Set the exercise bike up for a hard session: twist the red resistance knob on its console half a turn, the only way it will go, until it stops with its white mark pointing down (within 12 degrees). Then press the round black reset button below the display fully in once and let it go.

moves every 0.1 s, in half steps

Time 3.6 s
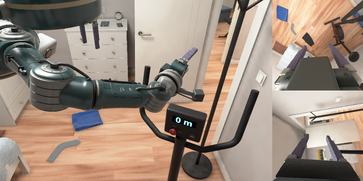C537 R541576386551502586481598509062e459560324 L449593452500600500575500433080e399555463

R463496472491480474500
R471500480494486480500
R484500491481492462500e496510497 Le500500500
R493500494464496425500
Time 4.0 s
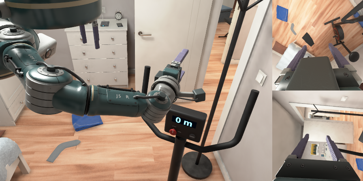C537 R536576382544500590506600497062e457561323 L449593452500600500575500433080e399555463

R500498500455498401500
R500500500452500396500
R500500500450500394500
R500502500448500392500
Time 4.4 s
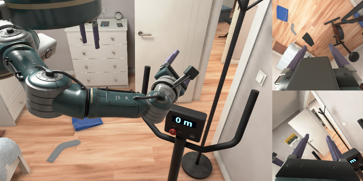C537 R536576382543500590570564467062e457563323 L449593452500600500575500433080e399554463

R500500500450500394500
R500500500452500396500
R500500500464500423500
R500500500483500464500
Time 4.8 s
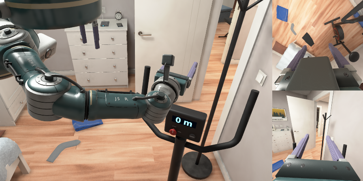C537 R536576382543500590590502457062e456564323 L449593452500600500575500433080e399554463

R500500500496500491500
hold
hold
Re496506499
R500504500 L500504500
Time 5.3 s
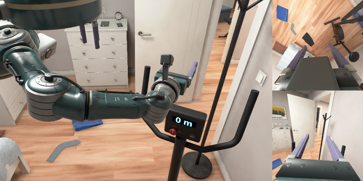C537 R536576382543500590590500457062e456565323 L449593452500600500575500433080e399555463

R500512500e500516500 L500512500e500512500
R500520500e500522500 L500520500e500520500
R500526500e500530500 L500528500e500528500
R502532500e500534500 L500532500e500534500
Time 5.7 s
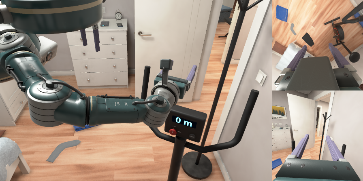C537 R536580382543500590590500457062e456569323 L449597452500600500575500433080e399558463

R500542500e500542500 L500540500e500540500
R500548500e500546500 L500548500e500546500
R500552500e500548500 L500552500e500550502
R500556500e502548502 L500556500e500554502
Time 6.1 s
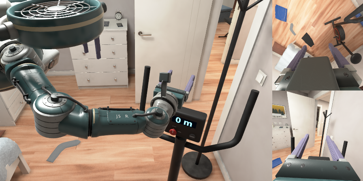C537 R536589382543500590590500457062e456578323 L449606452500600500575500433080e399567463

R500548500e500542500 L500548500e500546502
R500542500e500542500 L500542500e500544500
R500544500e500542500 L500542500e500544500
R500542500e500542500 L500542500e500542500
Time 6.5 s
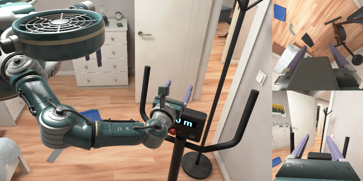C537 R536599382543500590590500457062e456587323 L449616452500600500575500433080e399577463

R500542500e500540500 L500542500e500540502
R500536500e500540500 L500538502e500538500
R500540500e500540500 L500540500e500540500
R500542500e500540500 L500540500e500540500
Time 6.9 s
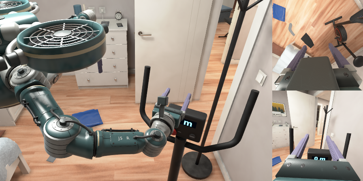C537 R536607382543500590590500457062e456595323 L449624452500600500575500433080e399585463

R500542500e500540500 L500540500e500540500
R500540500e500540500 L500540500e500542500
R500538500e500538500 L500538500e500538500
R500534500e500536500 L500534500e500534498
